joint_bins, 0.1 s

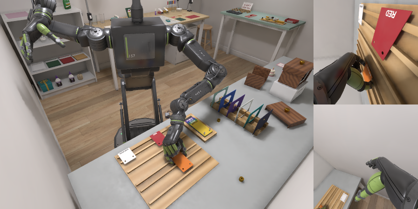R joints 66 112 -21 133 93 -72 109, 351 -367 408, 61 47 -64, 56 -83 -7, 96, tips 15 -12 123, 21 106 124, 4 106 125, -13 107 122, -28 104 102. L joints 63 31 -83 90 22 -46 2, 618 93 13, 61 32 -72, -46 89 1, 36, tips 14 -12 124, 15 -82 125, 6 -43 71, -10 -40 63, -21 -39 57. Torso joints 377. Base. Camera 1058 -84 683, -76 14 -63, 18 98 1

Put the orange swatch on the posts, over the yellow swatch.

128 128 128 128 128 128 128 255 128 128 128 128 128 128 128 128 128 128 128 128 128 128 128 130 130 129 133 128 125 128 85 128 128 128 128 128 128 128 128 128 128 128 128 128 128 128 128 128 128 128
